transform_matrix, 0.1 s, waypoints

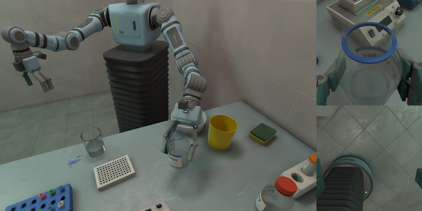R 553 -212 166, 0 0 -100, 0 -100 0, 120. L 620 489 124, 81 3 -58, -1 -100 -8, 66. Camera 950 590 533, -74 -36 -57, -42 91 -3
right matrix: 1.000 0.000 -0.001 0.553 0.000 -1.000 0.001 -0.212 -0.001 -0.001 -1.000 0.166; gripper: 0.120
left matrix: 0.581 -0.014 0.814 0.620 -0.072 -0.997 0.035 0.489 0.811 -0.078 -0.580 0.124; gripper: 0.066

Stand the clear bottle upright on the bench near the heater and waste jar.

right matrix: 1.000 0.000 0.000 0.553 0.000 -1.000 0.000 -0.212 0.000 0.000 -1.000 0.166
left matrix: 0.555 0.084 0.827 0.609 0.042 -0.996 0.073 0.524 0.831 -0.006 -0.557 0.098; gripper: 0.058
